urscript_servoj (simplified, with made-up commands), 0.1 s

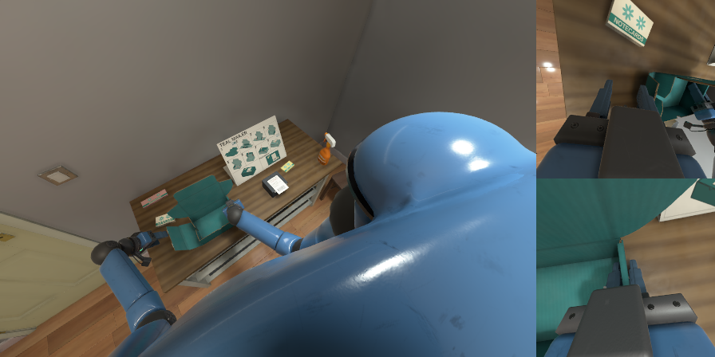R joints -23 -1 80 -28 -46 34, 531 -107 31, 65 -9 -76, -1 -99 12, 16. L joints 16 11 80 28 -84 -15, 538 241 83, 24 -42 -88, -1 -90 43, 46. Torso joints 719. Base. Camera 84 -40 908, 45 -31 -84, -57 -82 0
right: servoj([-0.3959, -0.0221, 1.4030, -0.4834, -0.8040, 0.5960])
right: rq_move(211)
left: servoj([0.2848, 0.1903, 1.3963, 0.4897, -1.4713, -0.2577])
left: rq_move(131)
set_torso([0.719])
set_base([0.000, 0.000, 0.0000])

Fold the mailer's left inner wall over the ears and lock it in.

right: servoj([-0.4032, -0.0106, 1.3538, -0.5428, -0.7782, 0.6444])
right: rq_move(227)
left: servoj([0.2649, 0.1681, 1.3318, 0.6174, -1.3791, -0.2748])
set_base([0.000, 0.000, 0.0003])
